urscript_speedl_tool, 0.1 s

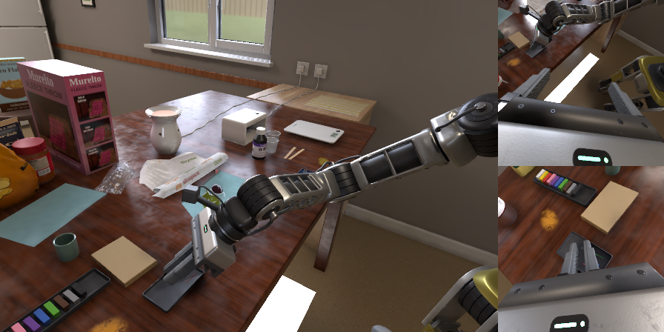R -111 415 362, -70 69 -17, -24 0 97, 12. L 162 197 110, -6 62 78, 99 12 -2, 110. Camera 447, 3 47 88, 100 -6 0

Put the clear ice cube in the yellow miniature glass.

speedl(in_tool([-0.002, 0.003, 0.023, 0.00, 0.00, 0.00]), a=5) # right
rq_move(230) # right
speedl(in_tool([0.000, 0.000, 0.000, 0.00, 0.00, 0.00]), a=5) # left
rq_move(0) # left
